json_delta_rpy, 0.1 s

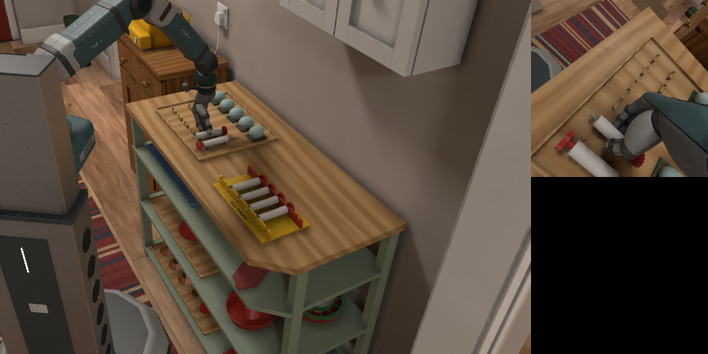R 473 -347 31, -50 -34 -80, 66 45 -60, 18, tips 15 28 124, 21 61 125, 4 62 125. Base. Camera -1063 -580 976, 81 1 -59, 6 -100 6

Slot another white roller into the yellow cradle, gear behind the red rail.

{"arm": {"position": {"x": -0.1, "y": 0.1, "z": 0.7}, "grip": 0.02, "thumb": {"thumb_x": 1.0, "thumb_y": 1.5, "thumb_z": -1.7}}}
